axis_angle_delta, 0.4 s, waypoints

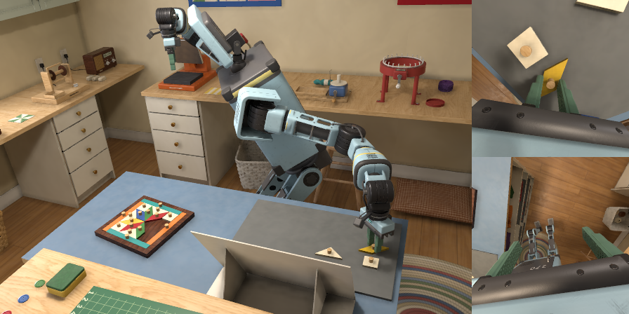R 390 -185 447, 0 0 -100, 0 -100 0, 110. L -211 704 31, 0 0 -100, 25 -97 0, 26. Base. Camera 279 1712 971, -6 -87 -48, -99 11 -8

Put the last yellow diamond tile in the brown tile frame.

right position: 0.0 0.0 0.0
left position: 0.1 0.0 0.0; gripper: 0.0
base: 0.0 0.0 0.0
